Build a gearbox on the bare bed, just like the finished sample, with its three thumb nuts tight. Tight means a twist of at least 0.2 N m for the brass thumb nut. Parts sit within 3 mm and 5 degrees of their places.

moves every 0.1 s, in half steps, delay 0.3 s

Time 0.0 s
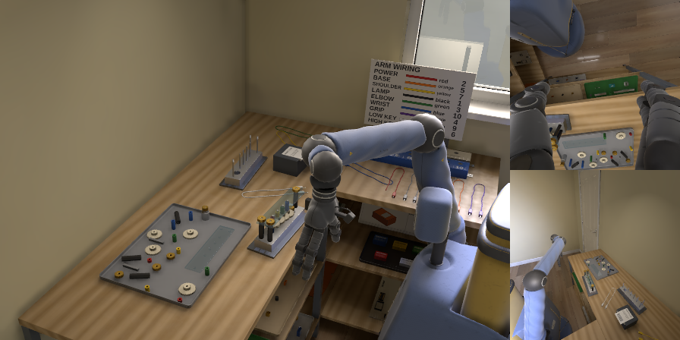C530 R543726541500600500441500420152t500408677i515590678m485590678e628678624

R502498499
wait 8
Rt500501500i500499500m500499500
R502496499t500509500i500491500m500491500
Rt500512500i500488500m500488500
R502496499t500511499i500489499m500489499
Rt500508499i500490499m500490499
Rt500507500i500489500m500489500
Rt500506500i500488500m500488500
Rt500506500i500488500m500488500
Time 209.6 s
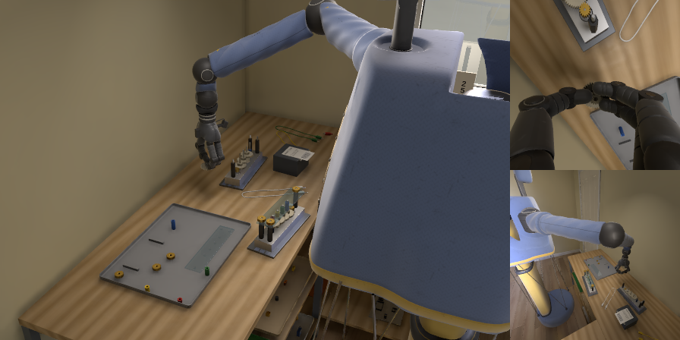C530 R463744698500600500561500421005t500484658i515505658m485518660e560609701

R575490618502482499500e552498507
R576488615502482499500
R575492613502484499500
R572496608502488499500
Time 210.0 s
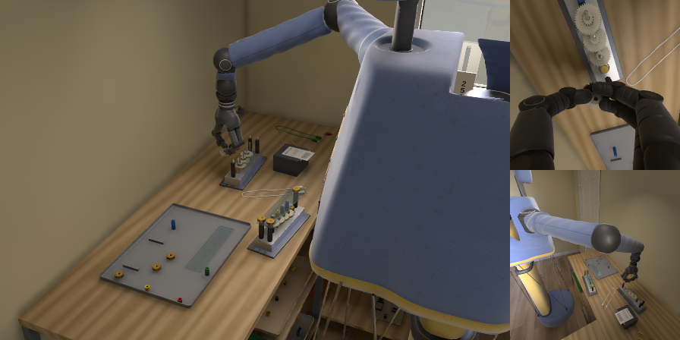C530 R476743720500600500570499429005t500484658i515505658m485518660e571608702

R561504593502492499500
R545514568e496506501
R525522536e485510500
R510522512
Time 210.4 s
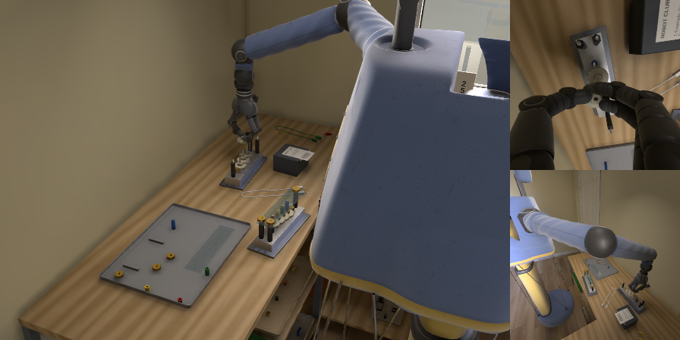C530 R492742744500600499577499437005t500484658i515505658m485518660e581608703

R504514499
R501504498
hold
hold
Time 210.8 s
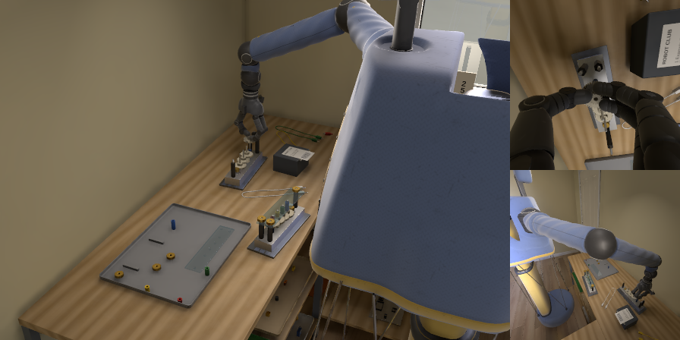C530 R497748751501600500578499438005t500484658i515505658m485518660e581609703

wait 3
R501500496497500497500
R500504494494500495500e466516498
R499508496495500497500e471524500
R501512498e483526499
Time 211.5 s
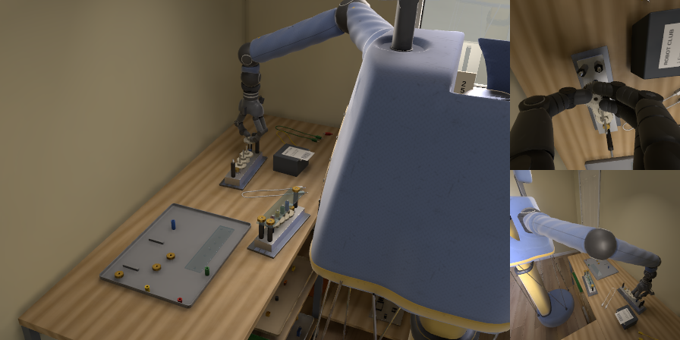C530 R497748751501600500578500437005t500484658i515505658m485518660e581610703

R503522497
R503534495
R501532496
R501520498
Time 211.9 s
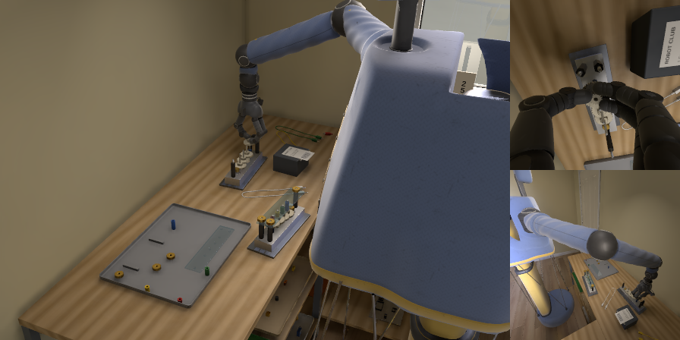C530 R496751751503600497578496438005t500484658i515505658m485518660e577613703

R501510498
Rt500503499i500500501
hold
hold
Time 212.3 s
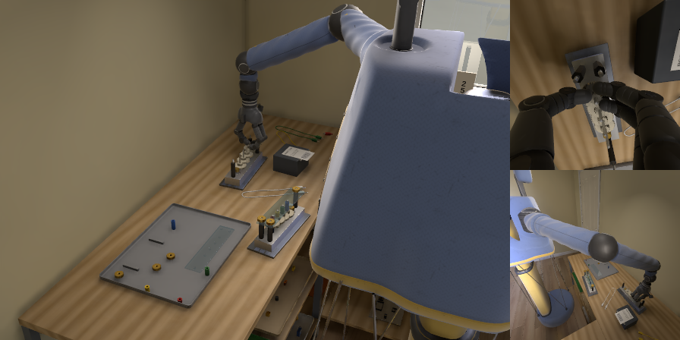C530 R497757751503600497578496438005t500484659i515505658m485517660e576616703

hold
Rm500495497
Rt500501500m500498499
Rt500499500i500501500m500501500
Rt500497500i500503500m500502500
R501498496t500496500i500504500m500503500
Rt500495500i500505500m500504500
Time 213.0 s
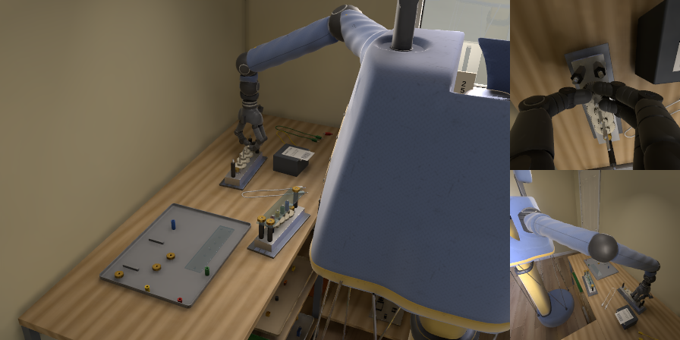C530 R497758751503600497578496438005t500484659i515505659m485518660e576616703

Rt500495500i500512501m500505500
Ri500511501m500503500
hold
Rt500499500m500499500
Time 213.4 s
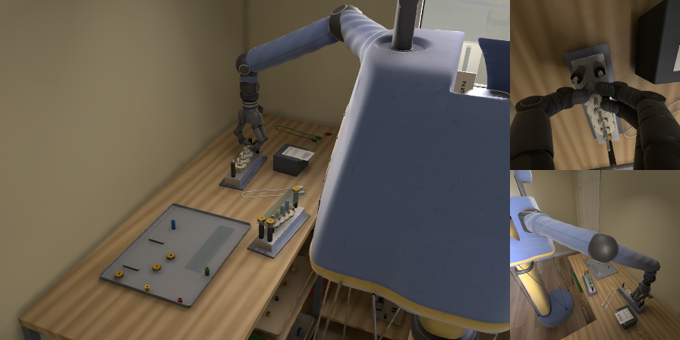C530 R496758751503600497578496438014t500479659i515510659m485521660e576616703

Rt500501500m500497500
Rt500501500
Ri500501500
hold
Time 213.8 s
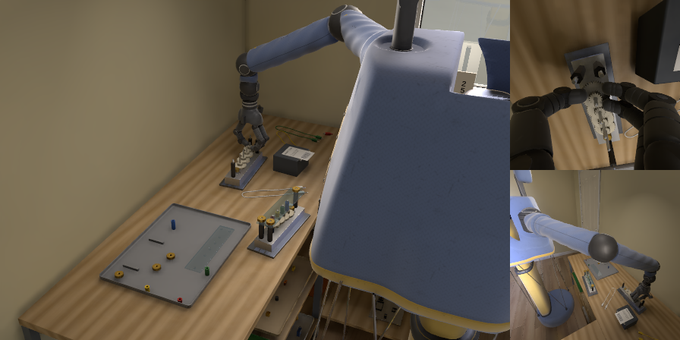C530 R496758751503600497578496438022t500476659i515520660m485522661e576616703

R501492498
R501474498
R501454498
R501440498
R500438494
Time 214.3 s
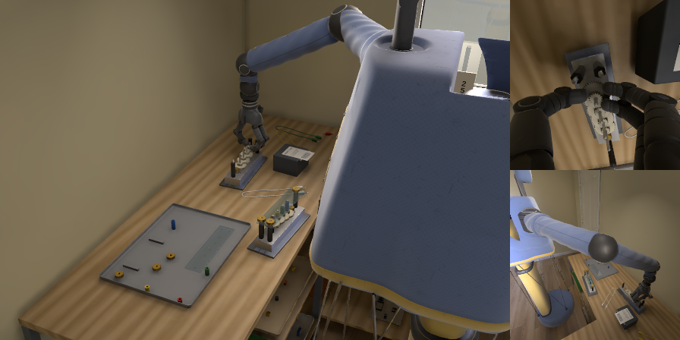C530 R496757751503600497578496438020t500477659i515520660m485520660e576615703

R492446479
R482464460499502498500
R463480432499516498500e479496500
R449488407499534498500e473500500
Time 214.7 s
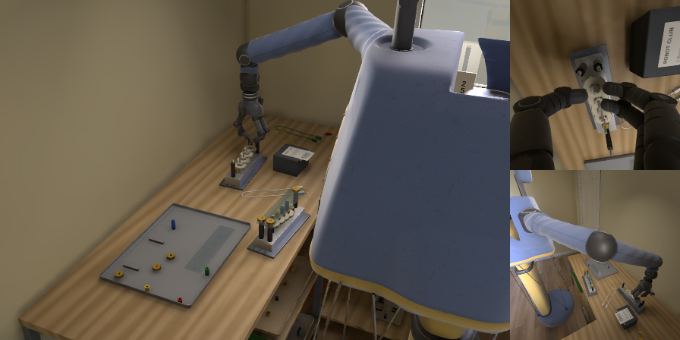C530 R496746750502600497578497437020t500477659i515521660m485520660e581611703

R440494389502548499500e471504500
R438500381502558499500
R439504380502566499500
R441504384500570500500
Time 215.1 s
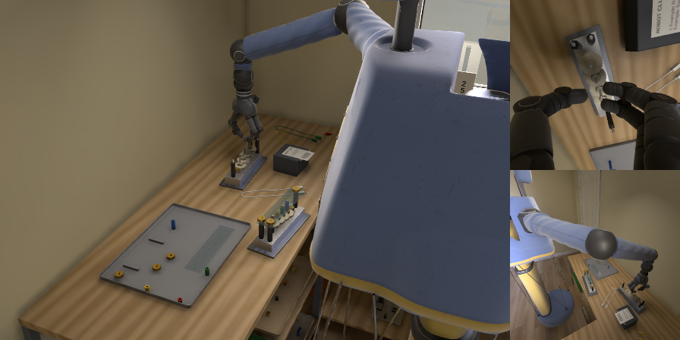C530 R489742738503600497570496429020t500477659i515521660m485520660e579610703

R441504386500572500500e448518494
R442504390500574500500e441514492
R442502390500574500500
R445502391500574500500
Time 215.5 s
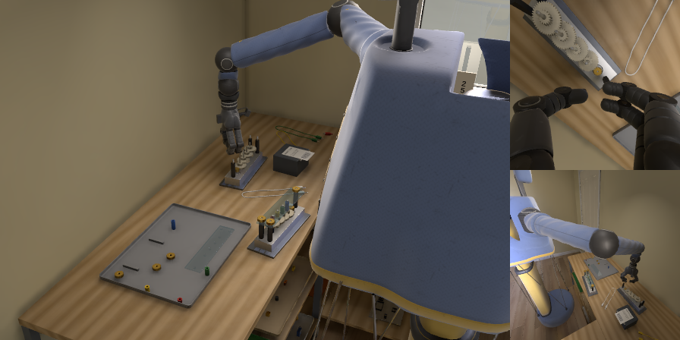C530 R474744711502600499524498403020t500477659i515521660m485520660e570613702

R445504391500574500500
R440502390500574500500e435524484
R442504388500574500500e425522480
R439502385501574502500e422522477
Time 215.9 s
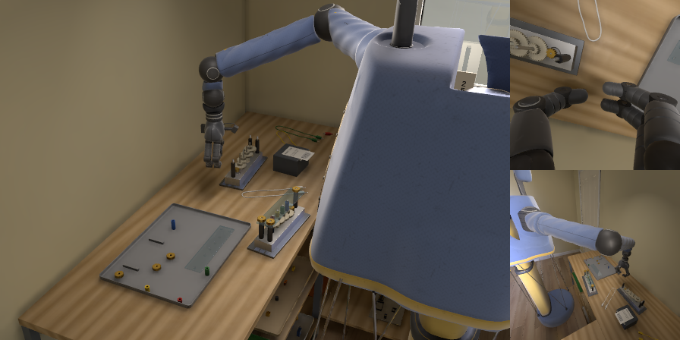C530 R462745688502600499471500404020t500477659i515521660m485520660e558617700

R438504381501572502500e419530472
R437508379500568500500e415532467
R439516380500560500500e409534460
R440526389501546502500e412536457
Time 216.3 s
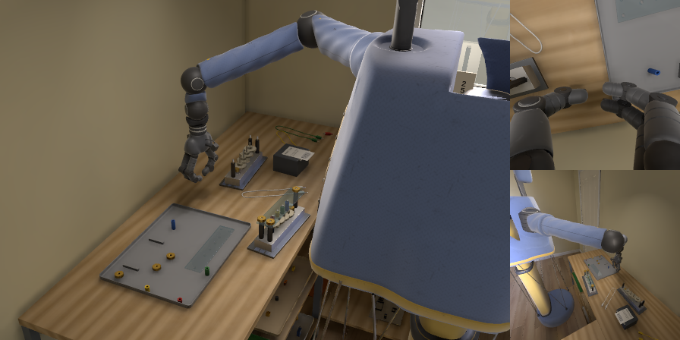C530 R449746665501600500426500433020t500477659i515521660m485520660e541621695

R450542402500530500500
R467556431500514500500
R482560461
R495552485
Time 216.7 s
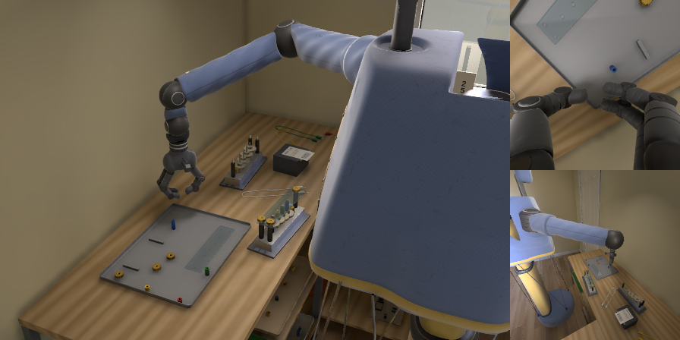C530 R436752641501600500406501466020t500477659i515521660m485520660e523629686

R500534494499500502500
R501516498
hold
R499500498
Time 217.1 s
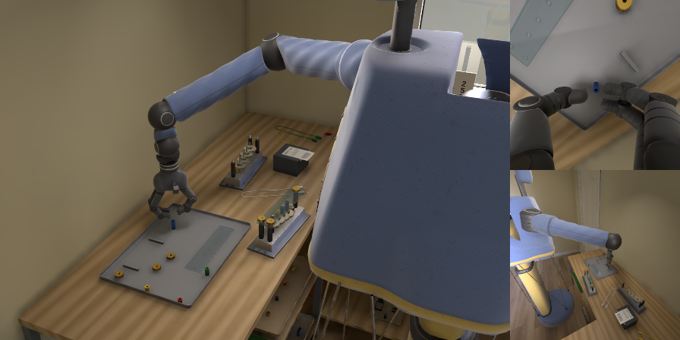C530 R432763634501600500405501470020t500477659i515521660m485520660e518636682

hold
hold
hold
R504508499
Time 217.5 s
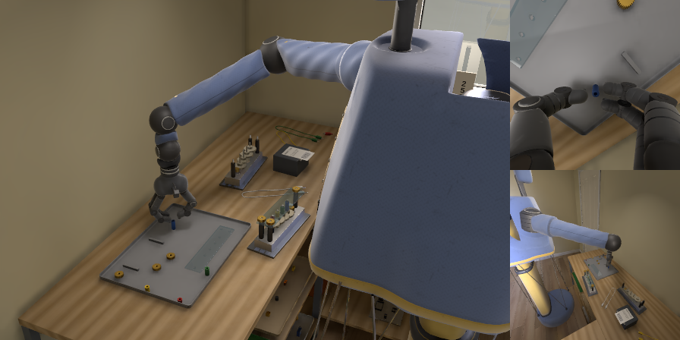C530 R432765634501600500405500470020t500477659i515521660m485520660e518637682

R504518501
R502524501
R499522498e494510493
R501524496
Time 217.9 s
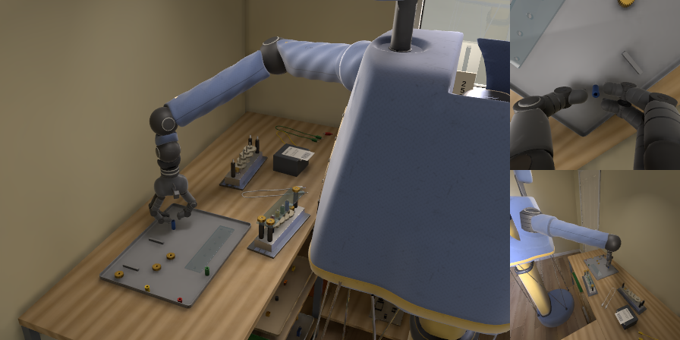C530 R432767634501600500405501470020t500477659i515521660m485520660e518638682

R501522498
R504522499
R501518498
R501510498
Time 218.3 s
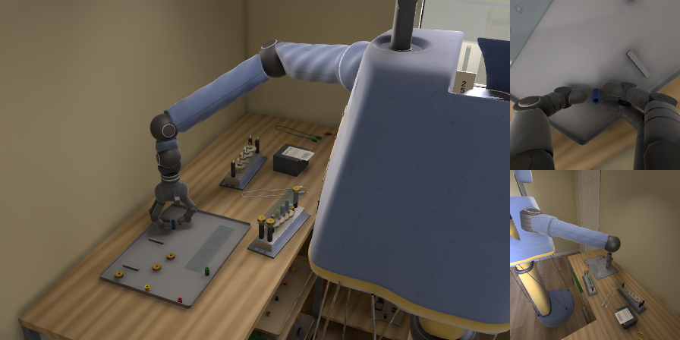C530 R432772634501600500405501470020t500477659i515521660m485520660e517639681

R499502498
hold
hold
hold
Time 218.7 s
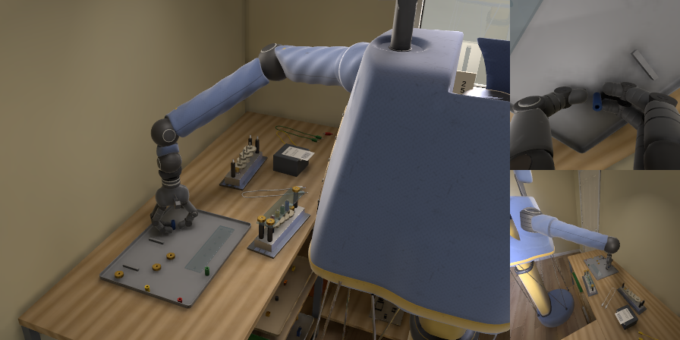C530 R432776634501600500405500470020t500477659i515521660m485520660e517642680

R501496498t500505500i500495500m500494499
hold
Rm500495500
Rt500504500i500495500m500495500
Ri500495500m500495500
Rt500504500m500495500
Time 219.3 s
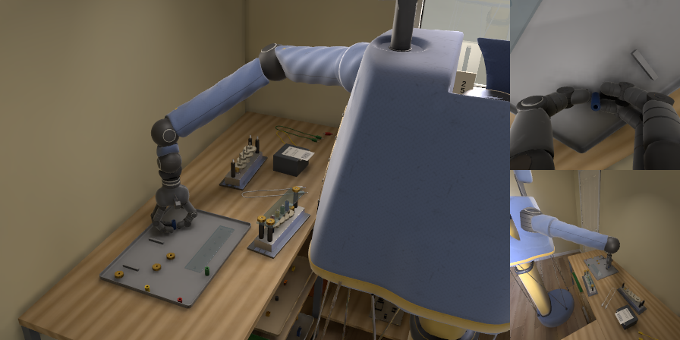C530 R432776634501600500405500470012t500482659i515517660m485516660e517642680

Rt500498500i500495500m500501500
R501498498i500495500m500501499
Ri500495500
Rt500503499i500501500m500497499
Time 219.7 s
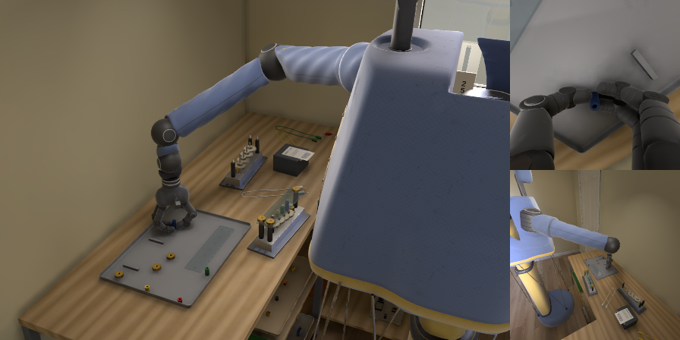C530 R432776634501600500405500470006t500484659i515511660m485513661e517642680

Rt500505498i500501499m500495499
Rt500505498
hold
R501484498
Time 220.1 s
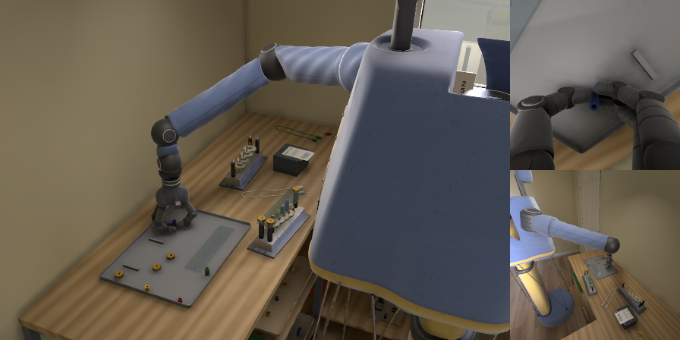C530 R432776634501600500405500470005t500484659i515509660m485513660e517642680

R501464498t500501500
R501436498
R502412499i500501500e506454515
R509404510t500502499e514450519
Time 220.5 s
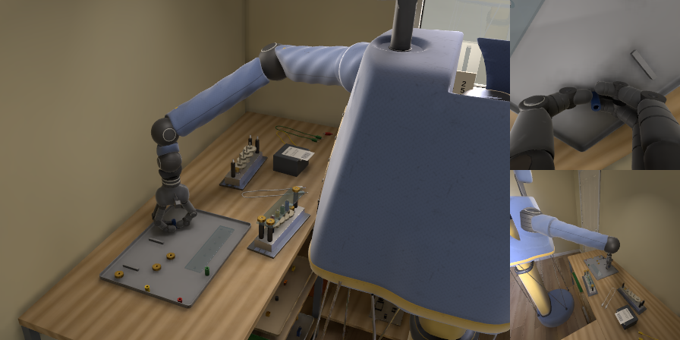C530 R432773634500600500405500470004t500484658i515509659m485513661e518641681

R519412528e528450525
R536430558500506500500
R555446588499516498500i500499500
R568460609499526498500t500503499m500496498
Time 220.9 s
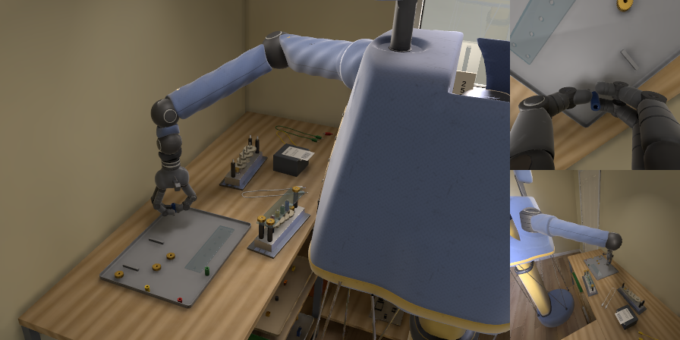C530 R434755637500600500405500470004t500484659i515510659m485512661e522630686

R573474618499534498500e597480540
R575482620500540500500
R575486618502542499500t500501499
R575488618501544498500i500501500
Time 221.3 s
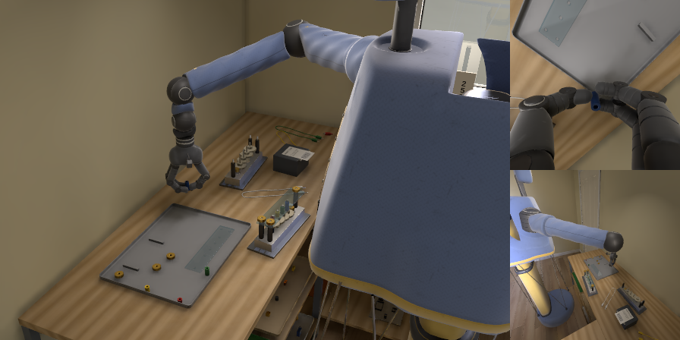C530 R447747659500600499401500487004t500484659i515509659m485512661e542625695

R573486618501546498500e589490519
R573488618500544500500e586488516
R575488620500542500500e583488513
R575488618502540499500e576490509
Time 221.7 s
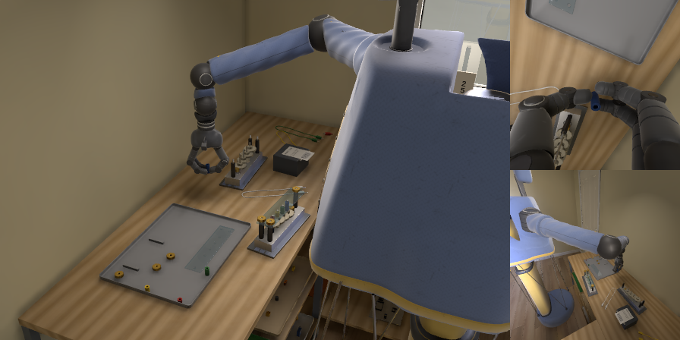C530 R462745684501600500402501519004t500484659i515509659m485512661e562623700

R572490616502536499500
R564496604502526499500
R554508584502514499500
R535516554502506499500
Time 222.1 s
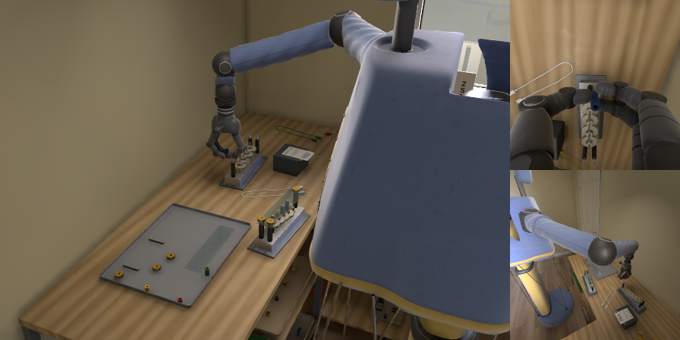C530 R478743710500600499411500546004t500484659i515510659m485512660e579620703

R518524524
R506522505
hold
hold
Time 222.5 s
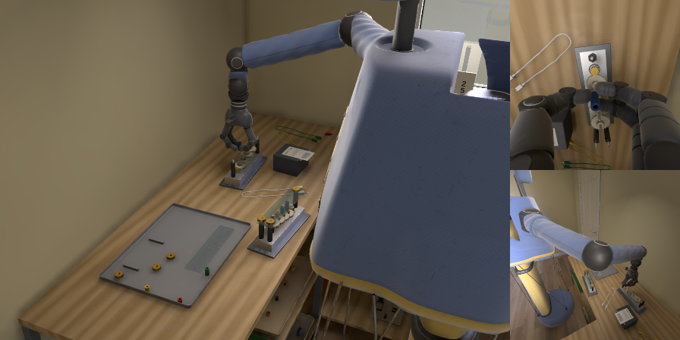C530 R486747723500600499415501552004t500484659i515510659m485512660e585621703

hold
hold
hold
hold
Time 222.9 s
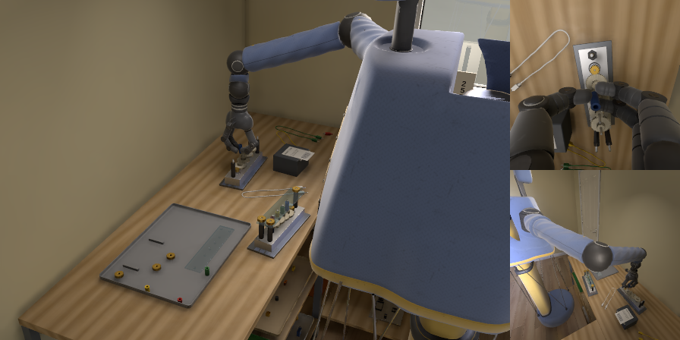C530 R486748723501600500415501552004t500484659i515510659m485512660e585622703

hold
R498496499507500504500
R496498501515500508500
R498504501512500507500
R502510499
R501514498502500501500
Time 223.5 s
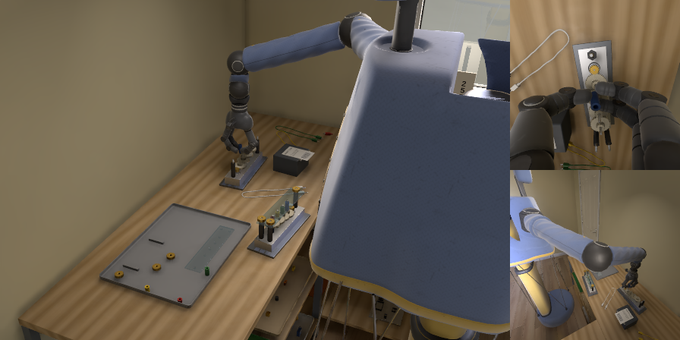C530 R486748723500600502415499552004t500484659i515510659m485512660e585622703

R501516498e489506499
R501528498e489506499
R501540498
R501538496
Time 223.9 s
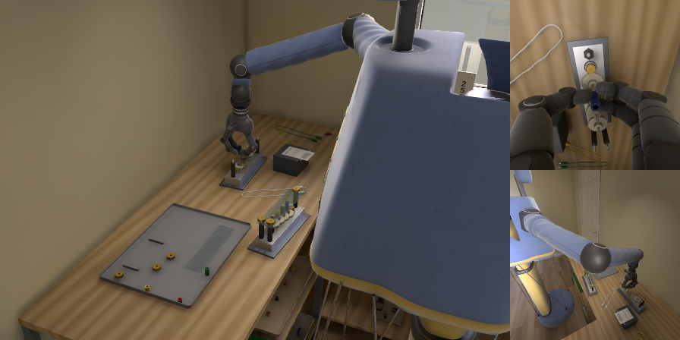C530 R485751724497600507415493552004t500484659i515510659m485512660e587623703

R499524496
R501512498
R501504498
hold
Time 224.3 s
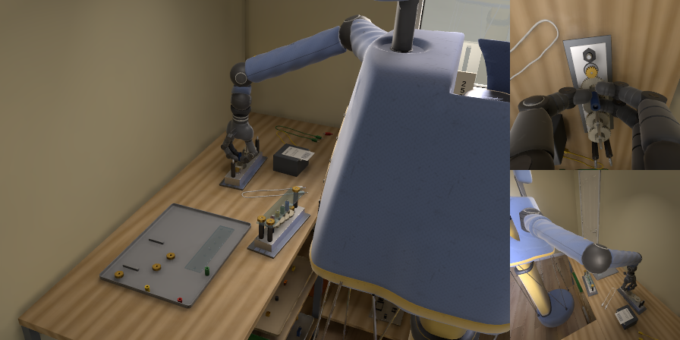C530 R485759724497600508415493552005t500484659i515510659m485512660e584625703

hold
Rt500502500m500497498
Rt500501500m500499500
Rt500499500i500501500m500501500
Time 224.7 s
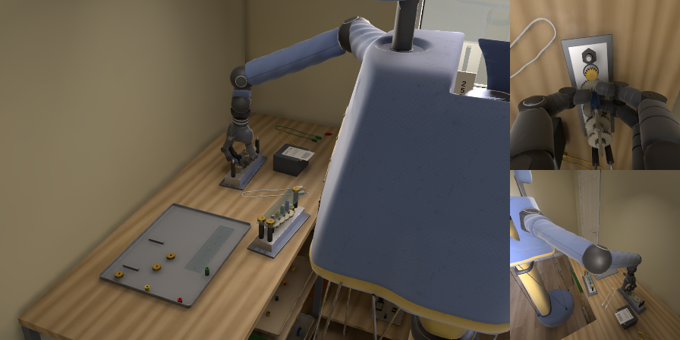C530 R485761724497600508415493552005t500484659i515510659m485512660e584625702

Rt500498500i500503500m500502500
Rt500496500i500504500m500504500
Rt500495500i500505500m500505500
Rt500495500i500508501m500507500
Rt500498500
Rm500503500
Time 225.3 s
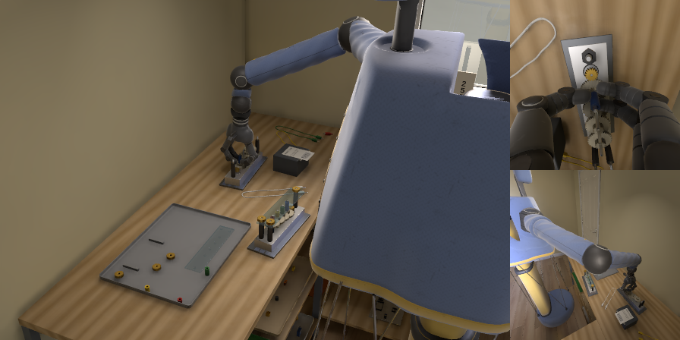C530 R485761724497600508415493552010t500481659i515513659m485515660e584625702

Ri500502500
Ri500501500
hold
hold
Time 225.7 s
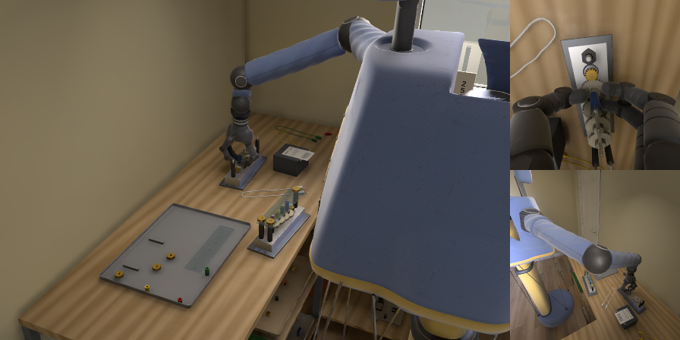C530 R485761724497600508415493552020t500478659i515520660m485521661e584625702

hold
R501492498
R501474498
R501454498
R501434498
R502426493
R500434485
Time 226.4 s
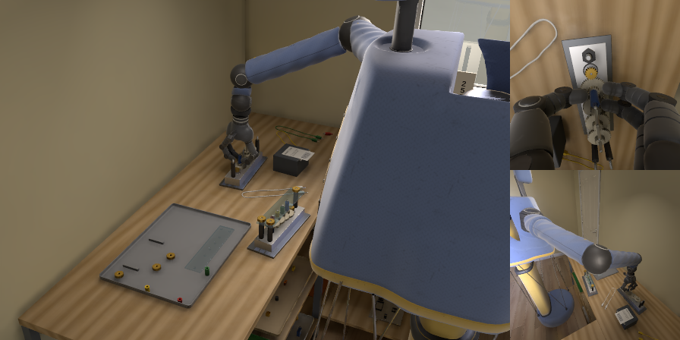C530 R485756724496600508415493552020t500478659i515520660m485521661e586624703

R498456471499498498500e498488501
R489474443499480498500e490488501
R485484415501460496500
R486494398502438493500
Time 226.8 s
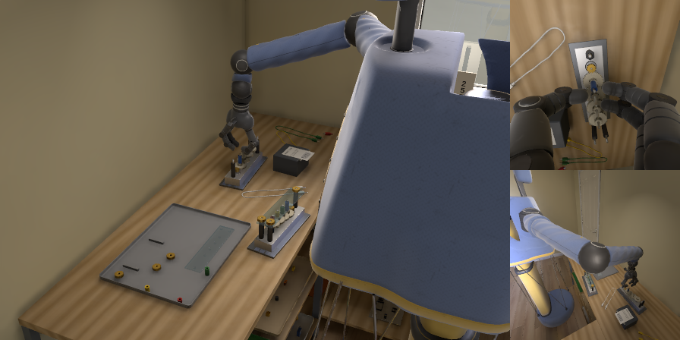C530 R485744721496600508415493551020t500478659i515520660m485521661e589620703

R484498396502424493500
R487504401500418494500
R488504410500416494500e468500499
R489504414500416494500
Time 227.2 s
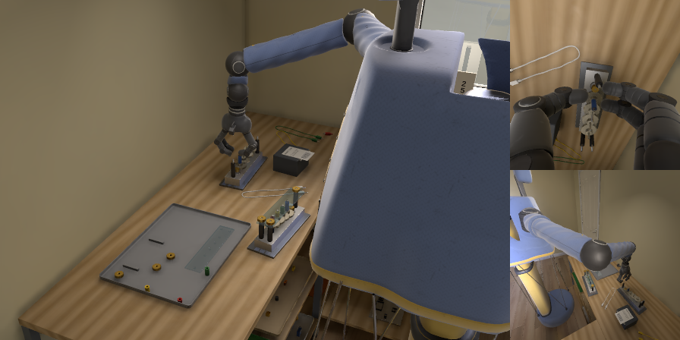C530 R482743702496600508401496513020t500478659i515520660m485521661e586619703

R488502418500418494500
R491504419500418494500
R489502422500418494500e462502497
R490502426500418494500e462498497
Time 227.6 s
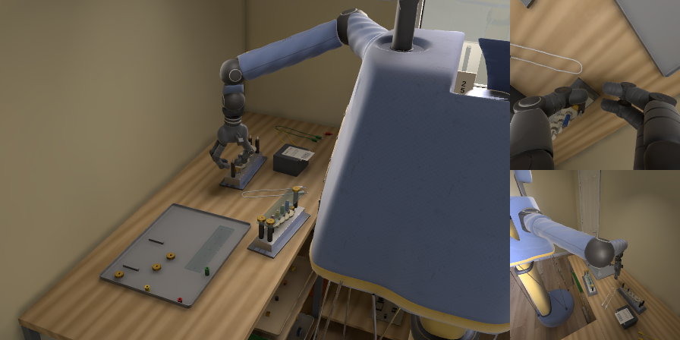C530 R479744684497600506412500453020t500478659i515520660m485521661e579620703

R489502426500416494500e462500497
R491502428501416496500e458504494
R491502428501418496500e458504494
R490500430501418496500e456502492
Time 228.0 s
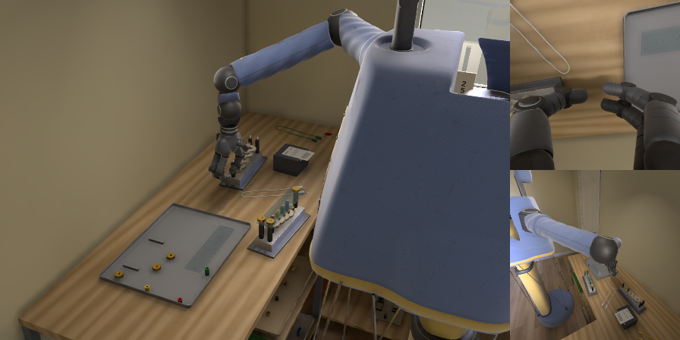C530 R477745669498600505454503411020t500478659i515520660m485521661e571619702

R489502428501416496500e456504492
R490502430501416496500e456502492
R491502428499418496500e455502490
R492502429499418496500
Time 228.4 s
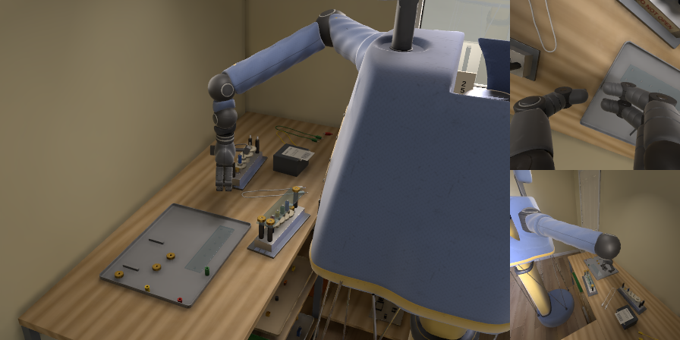C530 R474746654498600504514505401020t500478659i515520660m485521661e561620701

R491502428499416496500
R491502428499416496500
R489500428499418498500e447502482
R490502426499418498500e445496483
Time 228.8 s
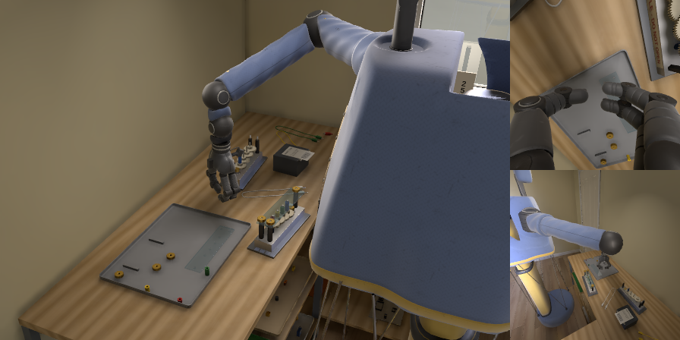C530 R472747639499600503569503427020t500478659i515520660m485521661e551620698

R490502424499418498500
R490502424499416498500
R489502422499416498500
R488504418499418498500e433502470
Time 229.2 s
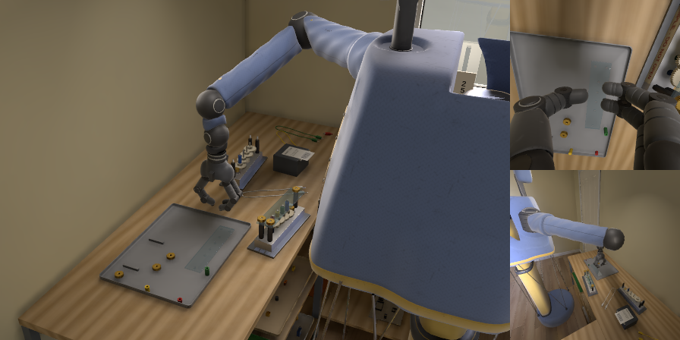C530 R470748624499600502598501479020t500478659i515520660m485521661e538620694

R487504414499418498500
R487506408499416498500
R488510403498418499500
R486518396498420499500e418516447
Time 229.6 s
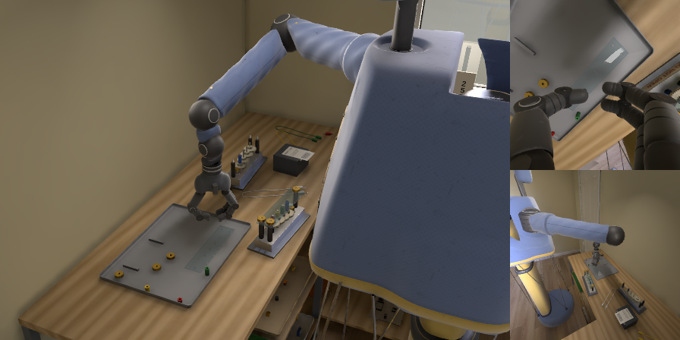C530 R467750608500600501592500540020t500478659i515520660m485521661e522620687

R485530394498428501500e415522440
R487546408498454501500
R492558431
R497556463
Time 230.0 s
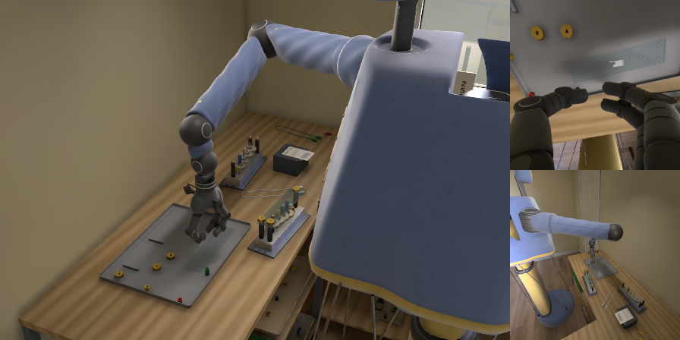C530 R464753589501600500560499580020t500478659i515520660m485521661e509623679

R500542485
R501522496
R501508498
hold
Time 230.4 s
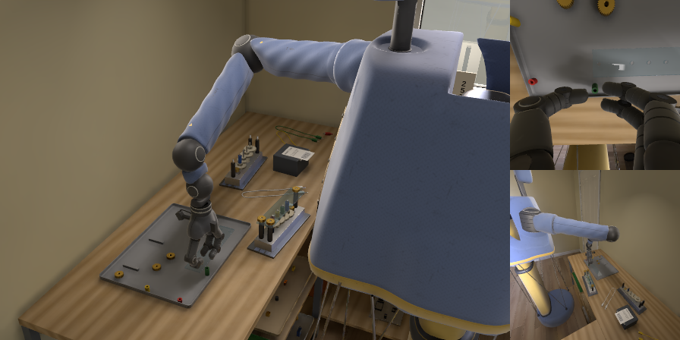C530 R462765578501600500549500587020t500478659i515520660m485521661e497633668

hold
R501498498
hold
hold
hold
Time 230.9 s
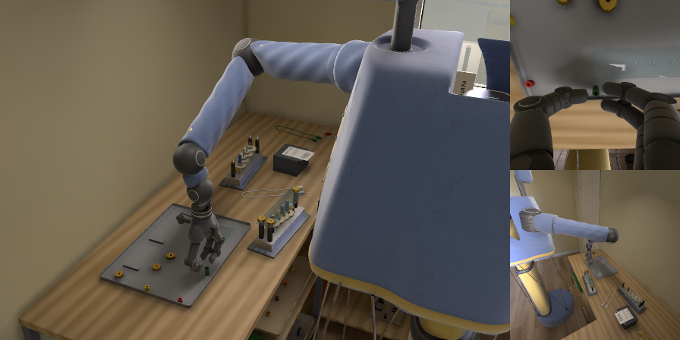C530 R462767577500600499549500587020t500478659i515520660m485521661e497634668

R503508497
R506520498
R506526498
R503522497
R503520497
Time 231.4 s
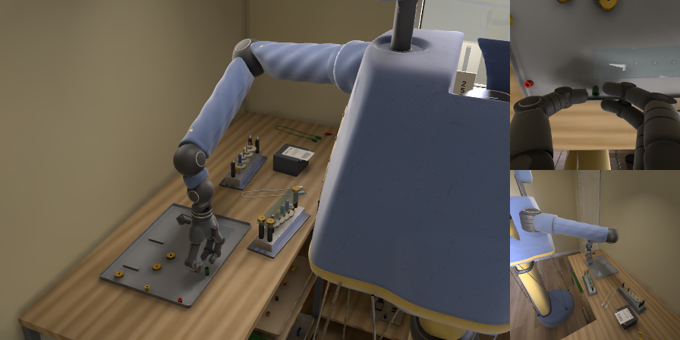C530 R463769577501600499549500587020t500478659i515520660m485521661e497636668

R501518498
R499510498
R499504498
hold
